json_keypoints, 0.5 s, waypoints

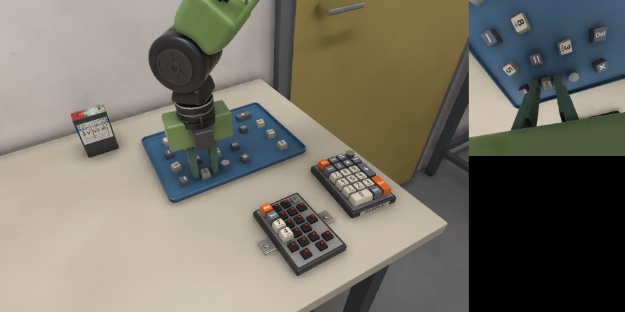R 864 2 10, 0 0 -100, -81 -59 0, 26. Base. Camera 655 434 452, 24 -72 -65, -96 -28 -5
{"arm": {"points": [864.2, 2.1, 130.1, 882.8, 16.0, 10.2, 845.5, -11.5, 10.1]}, "base": [0.0, 0.0, 0.000]}

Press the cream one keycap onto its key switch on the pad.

{"arm": {"points": [864.2, 2.5, 129.9, 872.4, 8.7, 9.9, 856.0, -3.4, 9.9]}, "base": [0.1, 0.0, 0.000]}
